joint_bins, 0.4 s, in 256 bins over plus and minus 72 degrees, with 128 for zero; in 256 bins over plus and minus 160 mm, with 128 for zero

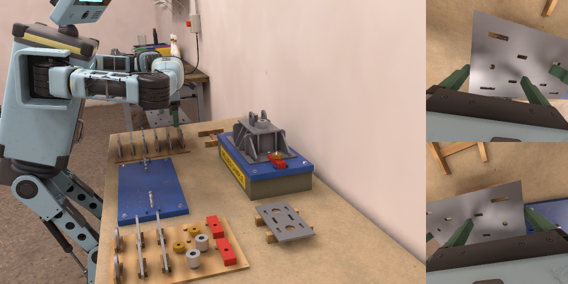R joints 103 29 -83 110 -95 86 -101, 437 -59 148, 0 16 -99, 1 -99 -16, 110. L joints 97 40 -78 122 84 -89 82, 396 114 144, -1 -17 -99, 2 -99 17, 110. Torso joints 446. Base. Camera 298 -1480 536, 19 92 -33, 97 -22 -7

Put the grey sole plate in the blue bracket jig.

128 128 128 128 128 128 128 255 128 128 128 128 128 128 128 255 128 116 96 128
